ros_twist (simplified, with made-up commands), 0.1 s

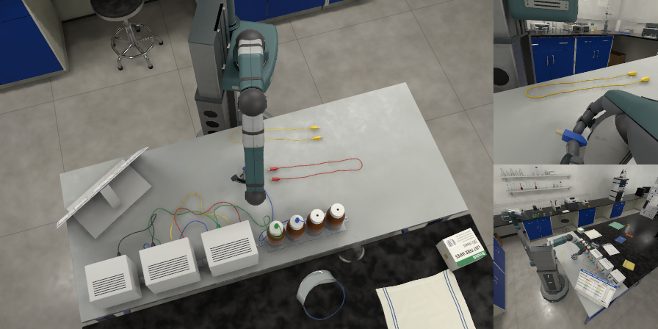R 99 -379 18, -53 26 -81, 46 89 -2, 2, tips 18 34 106, 19 59 107, 6 44 64. Base. Camera 302 -1194 1943, -10 40 -91, 98 17 -3

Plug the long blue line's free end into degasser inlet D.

twist: {linear: {x: -0.013, y: -0.019, z: 0.088}, angular: {x: -0.46, y: 0.59, z: -0.65}}
gripper: {position: 0.000}
thumb: {thumb_x: 0.000, thumb_y: 0.000, thumb_z: 0.000}
index: {index_x: 0.000, index_y: 0.000, index_z: 0.000}
middle: {middle_x: 0.000, middle_y: 0.000, middle_z: 0.000}
cmd_vel: {linear: {x: 0.000, y: 0.000}, angular: {z: 0.00}}
